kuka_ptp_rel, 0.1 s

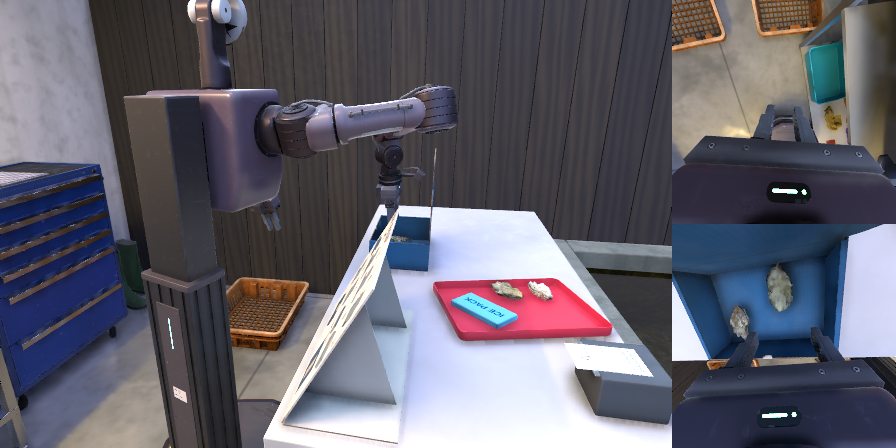R joints 108 62 -118 113 -73 -4 34, 459 -292 930, 14 -4 -99, -95 -27 -12, 76. L joints 68 59 -91 111 -57 -22 -44, 459 187 829, 26 -17 -95, 0 -98 17, 26. Torso joints 736. Base. Camera -732 -801 1342, 81 49 -31, 51 -86 -2

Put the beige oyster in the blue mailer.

R: PTP_REL {A1 0.24, A2 5.36, A3 0.13, A4 4.77, A5 -0.78, A6 -2.17, A7 2.38}
